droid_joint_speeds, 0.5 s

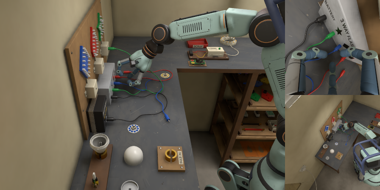R joints -14 11 87 22 38 18, 614 207 900, 46 39 -80, 87 -39 30, 34, tips 0 -23 132, 25 15 134, -20 11 133. Torso joints 24. Base. Camera 11 797 1452, 52 -60 -60, -76 -65 0

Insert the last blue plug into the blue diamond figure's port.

[0.15, -0.10, 0.03, 0.40, 0.46, -0.90, 0.79, 0.000, 0.000, 0.000, -0.002, -0.002, 0.000, 0.000, 0.000, 0.000, 0.000, 0.000, 0.000, 0.000]
